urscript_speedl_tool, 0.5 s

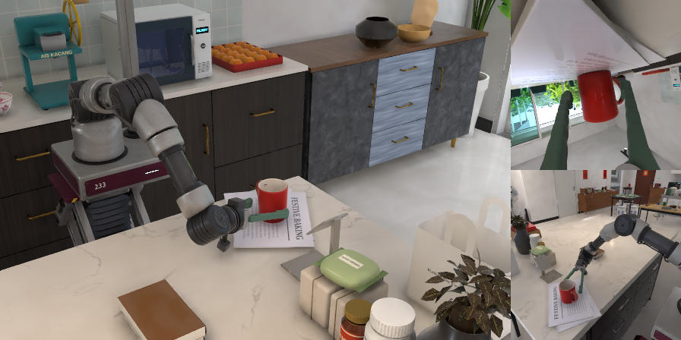R 29 752 1283, 51 30 80, -84 2 53, 96. Camera 801, 0 45 89, 100 0 0

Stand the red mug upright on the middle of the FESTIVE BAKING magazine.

speedl(in_tool([-0.058, -0.002, -0.153, 0.00, 0.00, 0.00]), a=5)
rq_move(1)
